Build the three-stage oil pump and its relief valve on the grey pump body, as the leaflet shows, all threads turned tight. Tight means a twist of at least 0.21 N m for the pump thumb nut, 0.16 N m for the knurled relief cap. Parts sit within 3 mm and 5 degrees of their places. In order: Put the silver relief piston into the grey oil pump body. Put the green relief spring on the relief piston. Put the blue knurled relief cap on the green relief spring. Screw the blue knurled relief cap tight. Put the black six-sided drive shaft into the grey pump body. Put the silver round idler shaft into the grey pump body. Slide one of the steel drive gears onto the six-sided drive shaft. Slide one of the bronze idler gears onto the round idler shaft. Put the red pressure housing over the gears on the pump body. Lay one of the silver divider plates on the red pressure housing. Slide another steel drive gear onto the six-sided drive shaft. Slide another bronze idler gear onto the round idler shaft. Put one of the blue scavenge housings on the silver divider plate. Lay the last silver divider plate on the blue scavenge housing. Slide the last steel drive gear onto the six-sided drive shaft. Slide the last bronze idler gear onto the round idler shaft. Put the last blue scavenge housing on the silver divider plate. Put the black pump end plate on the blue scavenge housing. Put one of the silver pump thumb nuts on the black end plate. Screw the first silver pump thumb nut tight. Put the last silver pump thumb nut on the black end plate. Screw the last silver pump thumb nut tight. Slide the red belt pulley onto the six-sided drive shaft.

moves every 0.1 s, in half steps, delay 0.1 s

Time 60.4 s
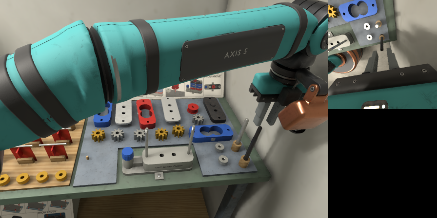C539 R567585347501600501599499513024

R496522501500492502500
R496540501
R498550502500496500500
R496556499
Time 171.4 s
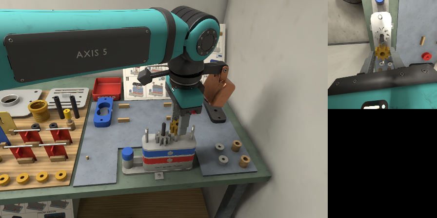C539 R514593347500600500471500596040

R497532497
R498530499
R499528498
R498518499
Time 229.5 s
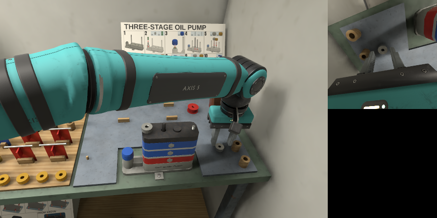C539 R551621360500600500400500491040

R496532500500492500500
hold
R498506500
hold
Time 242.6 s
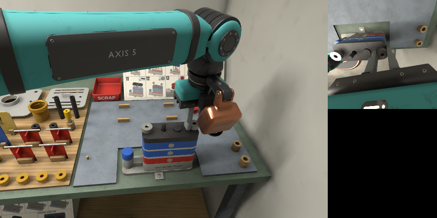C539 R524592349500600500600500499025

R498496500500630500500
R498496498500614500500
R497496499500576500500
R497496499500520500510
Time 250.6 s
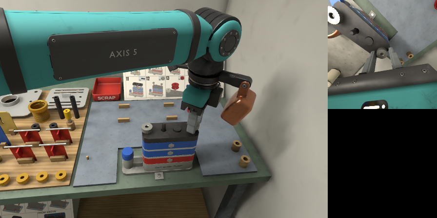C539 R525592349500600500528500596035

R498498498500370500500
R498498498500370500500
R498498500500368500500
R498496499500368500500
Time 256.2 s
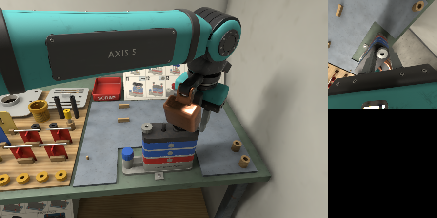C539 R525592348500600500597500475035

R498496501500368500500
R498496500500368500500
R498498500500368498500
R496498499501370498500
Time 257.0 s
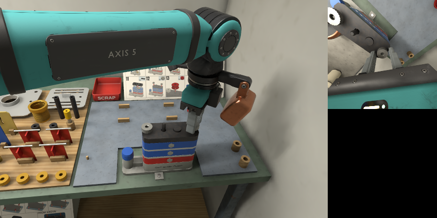C539 R525592349500600500520500598035

R498498498500368500500
R498496500500368500500
R498498500500370498500
R498498499501370498500
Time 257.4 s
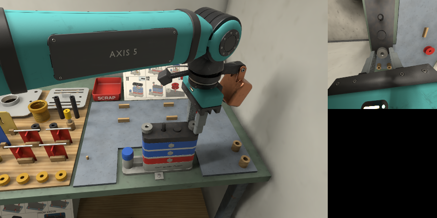C539 R525592349500600500443500582035

R497498498500370500500
R497496497500368500500
R497498499501370502500
R497498499501370502500
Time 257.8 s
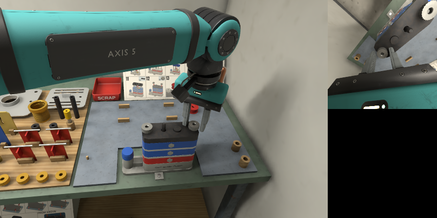C539 R524592349501600500403501525035

R498498500500370500500
R500498500500390500500
R498496499500432500500
hold
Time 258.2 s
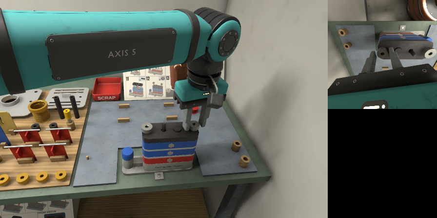C539 R524592349500600500412500453035

hold
hold
R498498499500500500500
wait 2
R498498499500542500483
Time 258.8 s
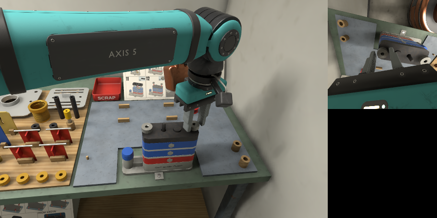C539 R524592348500600500415500448033

R498498499500584500500
R498498499500614500500
R498498499501620498500
R498498500500620500500
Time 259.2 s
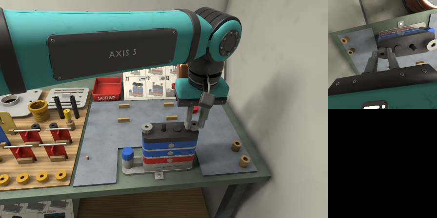C539 R524592348500600500400500503025

R498498500500622500500
R498498500500622500500
R498498501500622500500
R498498501500620500500
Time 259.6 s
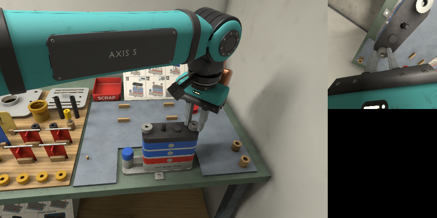C539 R524592348500600500429500571025

R499498499500620500500
R498498499500620500500
R498498499500622500500
R498496500500622500500
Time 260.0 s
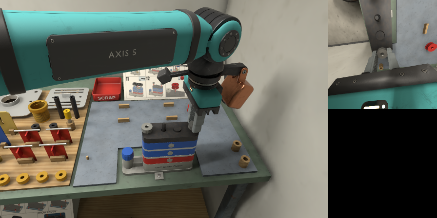C539 R524592348500600500496500600025

R498496500500620500500
R498496500500610500500
R498496501500594500500
R497496499500570500500
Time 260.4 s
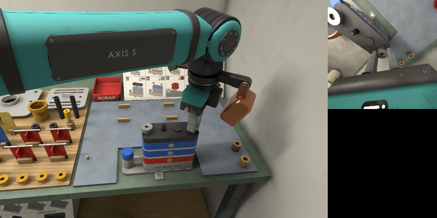C539 R524592349500600500560500580025

R499496498500548500500
R497498500500490500500
hold
hold
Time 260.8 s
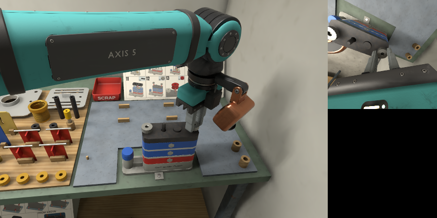C539 R524592349500600500566500575025

hold
hold
R499498498500526500500
R499498498500550500500
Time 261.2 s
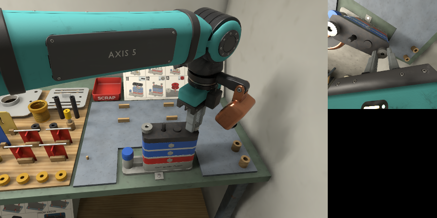C539 R524592349500600500570500571025

R499498499500550500500
R499498499500530500500
hold
hold
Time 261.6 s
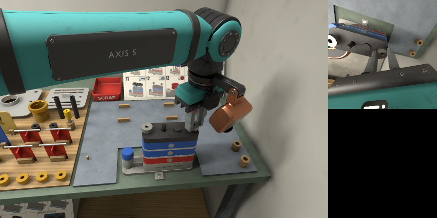C539 R524592348500600500581500559026

hold
R497498500500504500511
hold
hold
hold
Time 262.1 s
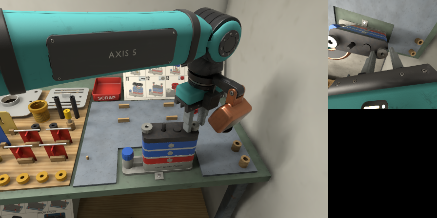C539 R524592349500600500582500557037

hold
hold
R497480500
R498464506
R503460527
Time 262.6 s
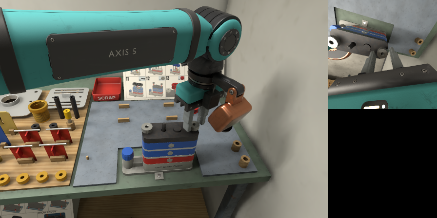C539 R524589349500600500582500557037

R508472555500498500500
R516500589
R519526616500498500510
R521544630500496500500
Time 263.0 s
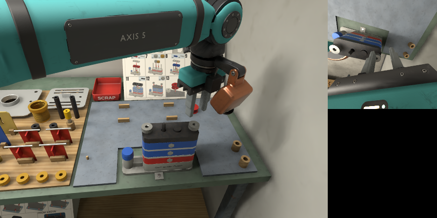C539 R527588362500600500581500558038

R520552634501496498517
R520556633
R519558633
R520560631500498500500
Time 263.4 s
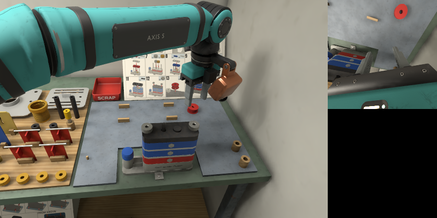C539 R531598386500600500580500559055

R520564624
R516568602
R511568576503498500500
R506556542
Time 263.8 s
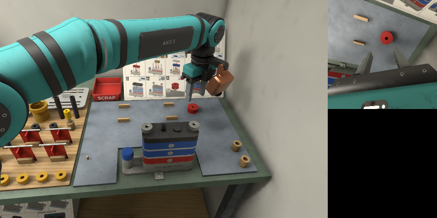C539 R534610406500600499580500560055

R503542520
R501522506
hold
hold
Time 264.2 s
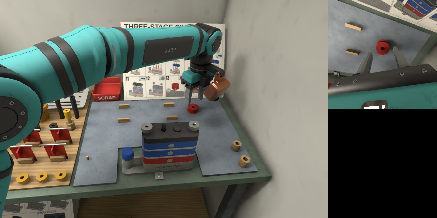C539 R535616409500600500579500561055

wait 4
R500496497
hold
hold
hold
R498510499
R498526499
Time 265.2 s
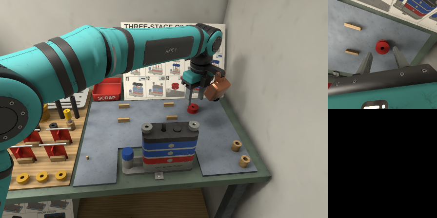C539 R535617409500600500579500561055

R498542499
R500548497
R500542497
R500528497
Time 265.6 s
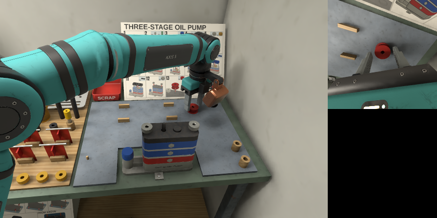C539 R535624408500600500579500561055

R498514499
hold
hold
R498498499500500500476
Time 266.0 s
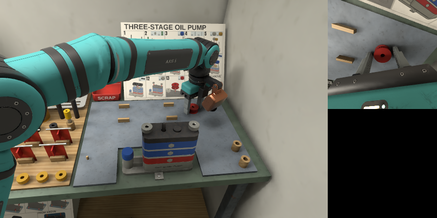C539 R535627408500600500579500561055

hold
hold
hold
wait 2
R498476496
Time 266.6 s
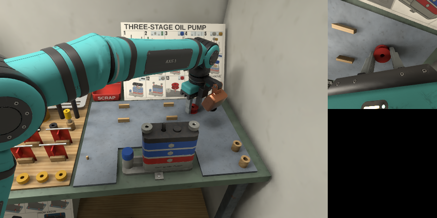C539 R535627408500600500579500561038

R494452491
R484418468500498500500
R472400441500496500500
R458396410500492500504
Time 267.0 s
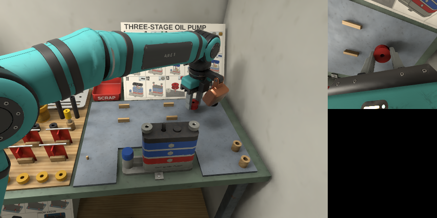C539 R532613402500600500579500562038

R448406388500490500500
R441418376500490500500
R437422370499490502500
R436424369497490500500
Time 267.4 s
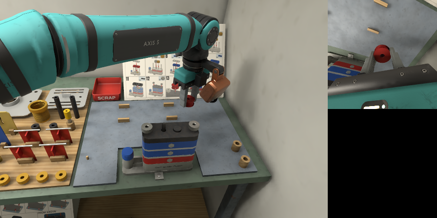C539 R523600383500600501575499566038

R436426367497490500500
R437428370499490499500
R439432372500490500500
R444446385499490501500
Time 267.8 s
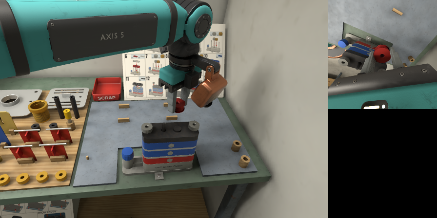C539 R512587360501600501571499571038

R453464402499492501500
R468490433
R481508460
R492512483500498500500
